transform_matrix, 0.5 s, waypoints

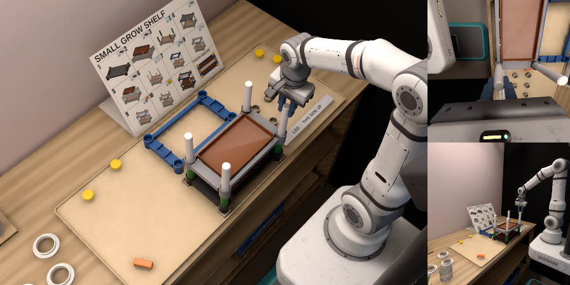R 390 -83 249, 0 0 -100, 100 9 0, 21. Base. Camera -27 625 1286, 39 -40 -83, -71 -70 0
matrix: -0.089 0.996 0.000 0.390 0.996 0.089 0.000 -0.083 0.000 0.000 -1.000 0.249; gripper: 0.021
base: 0.000 0.000 0.000

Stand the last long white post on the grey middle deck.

matrix: -0.089 0.996 0.006 0.390 0.996 0.089 0.000 -0.083 0.000 0.005 -1.000 0.238; gripper: 0.009
